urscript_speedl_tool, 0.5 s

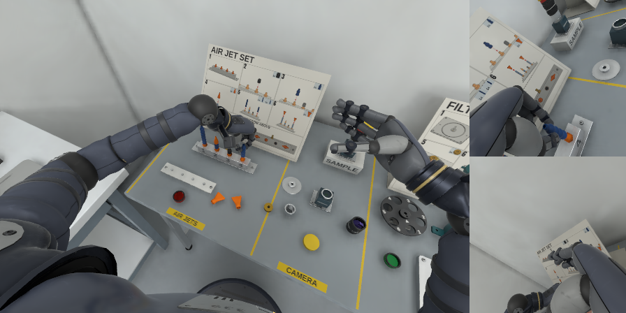R 186 277 269, -94 3 35, 35 6 94, 96, tips 15 -12 123, 21 106 124, 4 106 125, -13 107 122, -28 104 102. L 27 544 430, 2 100 1, -88 3 -48, 1, tips 15 -35 124, 16 -59 125, 7 -45 63, -10 -43 56, -22 -41 51. Base. Head 16 54. Camera 1501, 0 81 59, 100 0 0

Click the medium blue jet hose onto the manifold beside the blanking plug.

speedl(in_tool([0.000, 0.000, 0.000, 0.00, 0.00, 0.00]), a=5) # right
rq_move(0) # right
set_thumb([0.000, 0.000, 0.000]) # right
set_index([0.000, 0.000, 0.000]) # right
set_middle([0.000, 0.000, 0.000]) # right
set_ring([0.000, 0.000, 0.000]) # right
set_little([0.000, 0.000, 0.000]) # right
speedl(in_tool([-0.002, 0.003, 0.017, 0.04, 0.00, 0.00]), a=5) # left
rq_move(255) # left
set_thumb([0.000, 0.000, 0.000]) # left
set_index([0.001, 0.002, -0.002]) # left
set_middle([0.000, 0.000, 0.000]) # left
set_ring([0.000, 0.000, 0.000]) # left
set_little([0.000, 0.000, 0.000]) # left
set_base([0.000, 0.000, 0.000])
set_head([0.00, 0.00])
